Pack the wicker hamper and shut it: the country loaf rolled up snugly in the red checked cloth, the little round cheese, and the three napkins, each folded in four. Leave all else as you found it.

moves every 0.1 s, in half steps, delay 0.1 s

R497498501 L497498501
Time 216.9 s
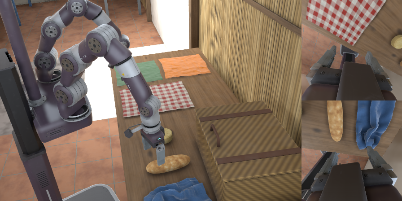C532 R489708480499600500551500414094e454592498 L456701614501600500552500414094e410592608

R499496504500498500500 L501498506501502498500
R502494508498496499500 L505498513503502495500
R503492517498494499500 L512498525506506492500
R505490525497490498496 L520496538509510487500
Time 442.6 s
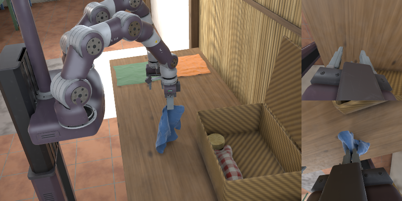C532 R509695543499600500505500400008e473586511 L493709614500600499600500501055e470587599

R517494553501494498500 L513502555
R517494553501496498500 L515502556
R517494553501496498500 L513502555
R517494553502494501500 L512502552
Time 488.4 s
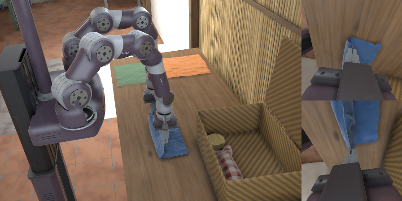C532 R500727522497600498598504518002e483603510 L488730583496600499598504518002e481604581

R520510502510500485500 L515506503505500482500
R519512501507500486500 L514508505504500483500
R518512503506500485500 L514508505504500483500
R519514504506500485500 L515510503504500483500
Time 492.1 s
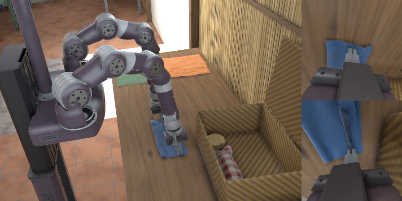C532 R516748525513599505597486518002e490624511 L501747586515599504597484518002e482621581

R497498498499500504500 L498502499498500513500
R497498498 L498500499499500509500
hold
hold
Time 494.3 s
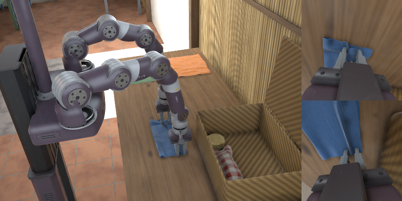C532 R517748525500600500598500518021e495625512 L503748587500600500598500519033e483624581

R504498501 L507498500
R504498501501500498505 L507498500500500500507
R503498499 L507498500
R503498499 L507498500
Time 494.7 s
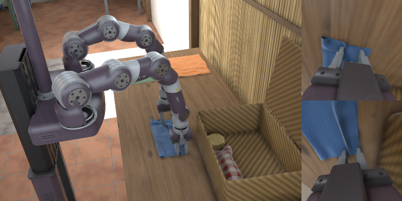C532 R518748525500600500598500518030e496626512 L505748587500600500598500519048e483624581

R503498499 L504500501
hold
L498498499
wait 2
R498490499 L498492499
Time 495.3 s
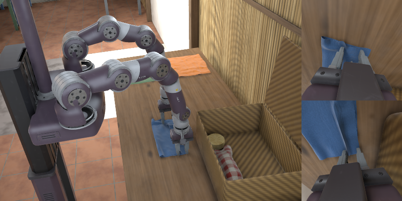C532 R519748526500600500598500518030e496626511 L506748587500600500598500519048e483625581

R498480499500500500503 L497482501500500500503
R496468499 L497470501
R494458501500500500503 L499462502
R494460501 L498462503
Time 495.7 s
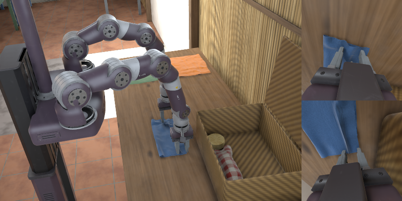C532 R519745526500600500598500518033e496622512 L506744588500600500598500519051e483621582

R494470501 L497464505
R496484502 L498470506
R496492502499502502506 L497474508500500500503
R495498507499506502500 L496476509
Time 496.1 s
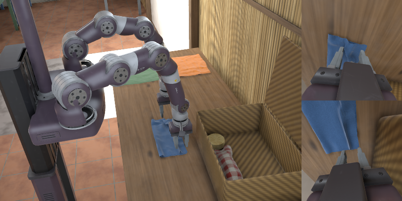C532 R518738526500600500598500518043e495616512 L506736589500600500598500518051e482613583

R494498508500510500503 L493478510
R492498509500512500500 L494478513
R490496510500514500504 L493478517
R491496513500518500500 L492478519
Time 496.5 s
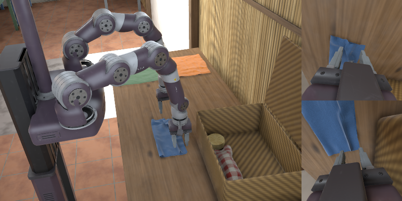C532 R517738529500600500599500510050e494616514 L505732592500600500598500518054e480609585

R493498514500520500504 L492480519
R493498514500522500500 L491480520
R491498516501526498504 L491478523
R489496519501528498500 L490478525
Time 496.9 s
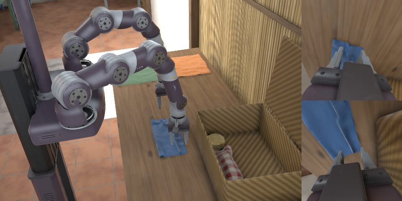C532 R515738531500600499600500497053e493616516 L503728596500600500598500519054e479606587

R489496519502530501504 L488480524
R489498519502532501500 L490480525
R489498519500532500504 L491480528
R489498519500534500500 L488482528
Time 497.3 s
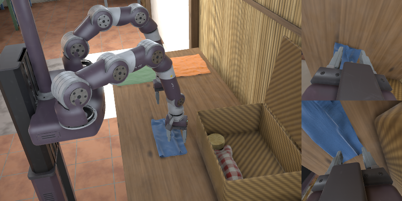C532 R513738537500600500596500471066e490616519 L501724603500600500598500518054e476602592

R488498521500536500504 L488482528
R488498521500536500500 L488480528
R490496522500536500504 L488482528
R490496522502538501500 L488482528
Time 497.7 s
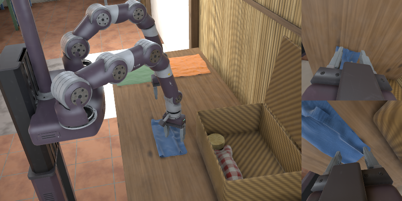C532 R511738541500600500585500447074e488617522 L499720609500600500598500518054e473599596

R488498521502538501504 L490482529
R489498519500536500500 L488484528
R491498520500536500503 L489486526
R491498520500536500500 L489486526
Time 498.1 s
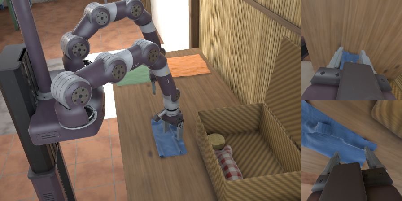C532 R509737546500600500569500428077e486617524 L497717615500600500598500518054e471597599

R489498519500534500504 L490486525
R489498519501530498500 L488486524
R490498518503530499500 L488486524
R491498516502528501500 L490488522
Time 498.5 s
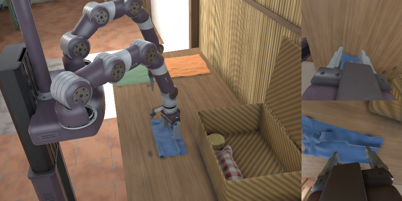C532 R507737551500600500546500411084e483618527 L494714622500600500598500518054e467595603

R491498516500526500504 L491488520500500500503
R493496514500524500500 L492490519
R494496513500522500500 L493490517
R495498511500520500500 L493492514
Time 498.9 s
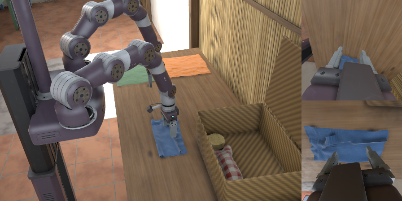C532 R506737554500600500530500405088e482619528 L493713626500600500598500518057e466594605

R493498510500516500503 L494492513
R493498507502512501500 L493494510
R495498504503510499500 L494494505
R496500502501508498500 L495496504
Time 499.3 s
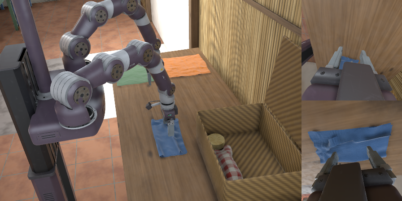C532 R505737557500600500518500402091e481620529 L492711629500600500598500518057e464594607

R497498501500506500500 L496496502
hold
hold
hold
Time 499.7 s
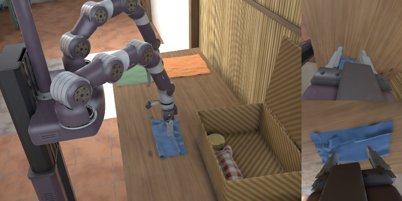C532 R505737558500600500513500401091e480620530 L491711630500600500598500518057e464594607

hold
R498502499
R498506499
R499512497
R499516497
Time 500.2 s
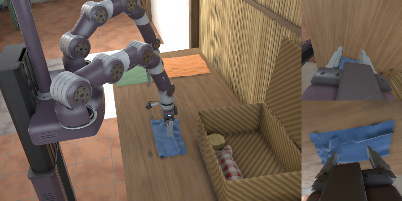C532 R505739558500600500513500401091e480622530 L491711630500600500598500518057e464594607

R498520496
R497524498
R497524498
R499524497
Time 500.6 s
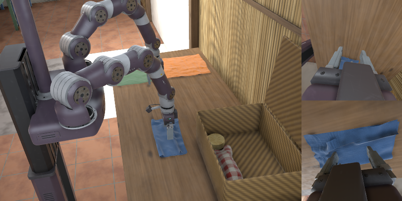C532 R504744557499600500513500401091e480626530 L491711630500600500598500518057e464594607

R499522497
R499518497
R498514499
R498508499
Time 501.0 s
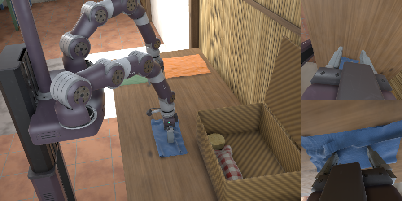C532 R505749557500600500513500401091e480632529 L491711630500600500598500518057e464594607

R498502499
hold
hold
R498502499500500500495
hold
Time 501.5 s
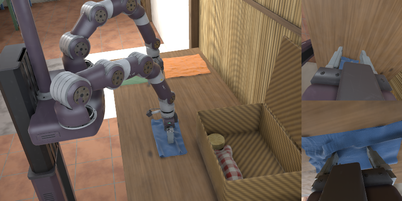C532 R505749557500600500513500401091e480632529 L491711630500600500598500518057e464594607

hold
R498502496
hold
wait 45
R498502496500500500493
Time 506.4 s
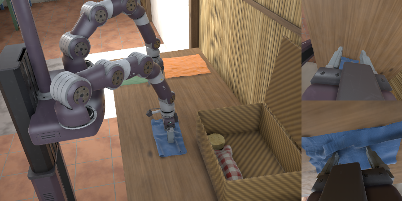C532 R505749558500600500513500401086e480632529 L491711630500600500598500518057e464594607

hold
hold
hold
R497502498502500501494
hold
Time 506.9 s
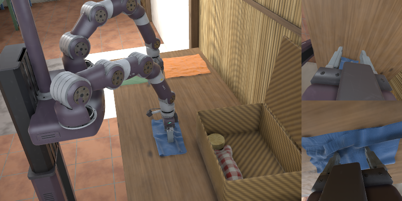C532 R505749558500600500513500401074e480632529 L491711630500600500598500518057e464594607

R496502495500500500497
hold
hold
R497502498500500500496
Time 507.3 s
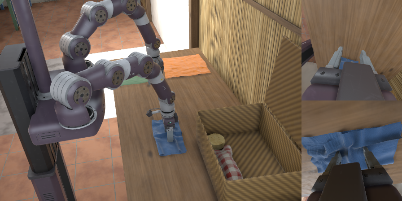C532 R505749557500600500513500401071e480632529 L491711630500600500598500518057e464594607

hold
R497502498502500501497
hold
hold
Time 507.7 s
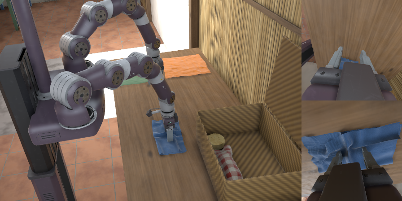C532 R505749558500600500513500401064e480632529 L491711630500600500598500518057e464594607

R498502496500500500496
hold
R497502498500502500497
hold
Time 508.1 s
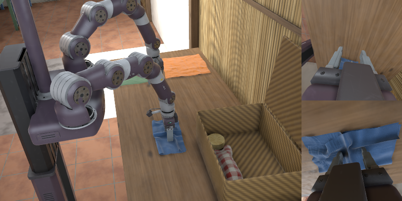C532 R505749558500600500514500401060e480632529 L491711630500600500598500518057e464594607

hold
R498502496502500501496
hold
R496502495500500500497
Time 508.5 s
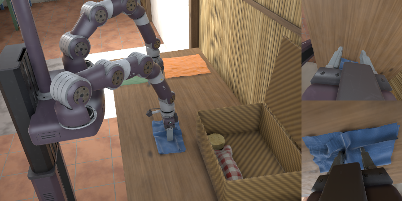C532 R505749558500600500513500401053e480632529 L491711630500600500598500518057e464594607

R498502496500500500490
R497502498
R497502498500500500509
R497502498500500500503
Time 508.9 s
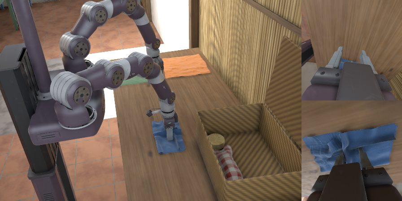C532 R505749557500600500513500401044e480632529 L491711630500600500598500518057e464594607

hold
R498502496500500500497
hold
hold
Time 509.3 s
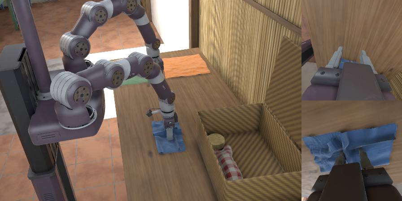C532 R505749558500600500513500401044e480632529 L491711630500600500598500518057e464594607

R498502496502500501496
hold
R496502495500500500497
hold
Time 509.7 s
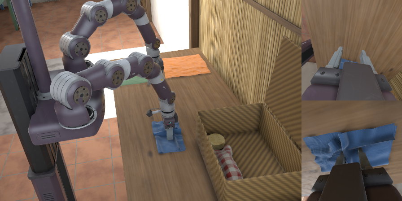C532 R505749557500600500513500401038e480632529 L491711630500600500598500518057e464594607

R497502498
hold
R497502498500500500496
hold
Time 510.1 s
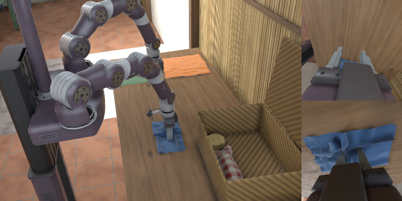C532 R505749557500600500513500401034e480632529 L491711630500600500598500518057e464594607

R497502498500500500497
hold
R498502496502500501495
hold
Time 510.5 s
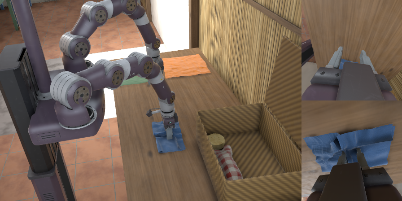C532 R505749558500600500513500401027e480632529 L491711630500600500598500518057e464594607

hold
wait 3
R497502498500500500494
hold
R498502496500500500497
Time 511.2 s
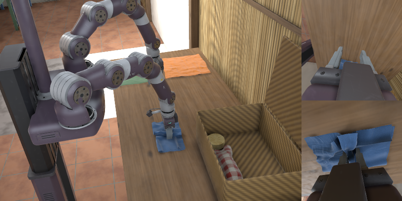C532 R505749558500600500513500401021e480632529 L491711630500600500598500518057e464594607

hold
R498502496500500500495
hold
hold
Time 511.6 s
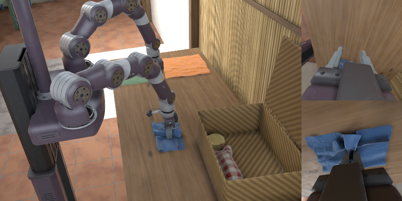C532 R505749557500600500513500401014e480632529 L491711630500600500598500518057e464594607

hold
R497502498500500500494
hold
hold
hold
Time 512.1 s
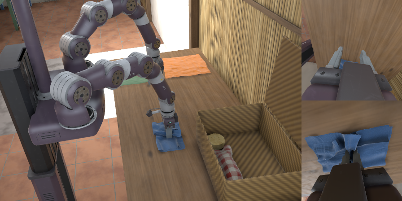C532 R505749558500600500514500401013e480632529 L491711630500600500598500518057e464594607

R498502496500502500494
hold
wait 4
R497498498
R497492498
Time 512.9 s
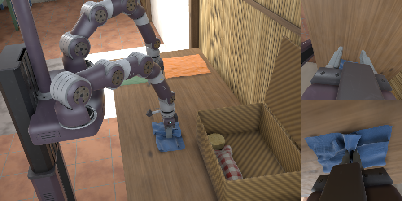C532 R505749557500600500513500401012e480632529 L491711630500600500598500518057e464594607

R498484496
R498476496
R497468498500500500495
R498466499
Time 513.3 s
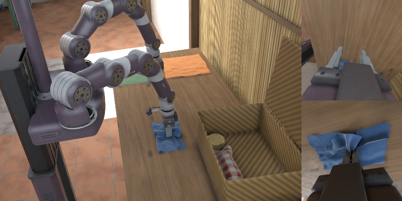C532 R505746557500600500513500401009e480629529 L491711630500600500598500518057e464594607

R499466497
R498468496
R497470498
R497472498
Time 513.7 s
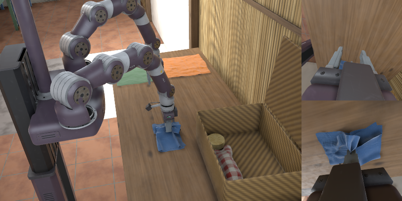C532 R504738557500600500513500401003e480620530 L491711630500600500598500518057e464594607

R499480497
R499486497
hold
R498496499
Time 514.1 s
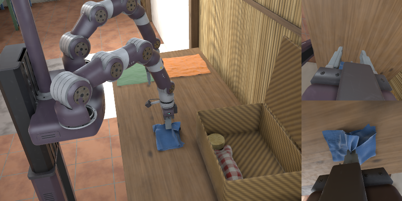C532 R504735557500600500513500401003e480617530 L491711630500600500598500518057e464594607

hold
hold
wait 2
R499494497
R499488497
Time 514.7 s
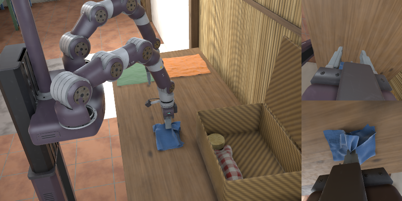C532 R505735557500600500513500401003e480617530 L491711630500600500598500518057e464594607

R497482498
R497474498
R498466499
R499462497
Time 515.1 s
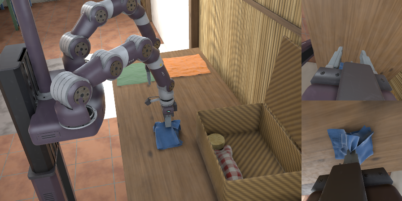C532 R504730557500600500513500401003e480612529 L491711630500600500598500518057e464594607

R499458497
R499454497
R497452498500502500500
R497452498
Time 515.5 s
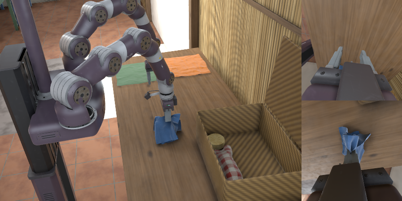C532 R505721557500600500513500401003e479604528 L491711630500600500598500518057e464594607

R498452499
R499452497
R499456497
R498460496500502500500
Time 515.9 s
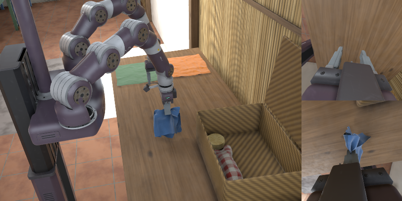C532 R505711557500600500512500401003e477596526 L491711630500600500598500518057e464594607

R497466498
R497470498
R498478499
R499486497
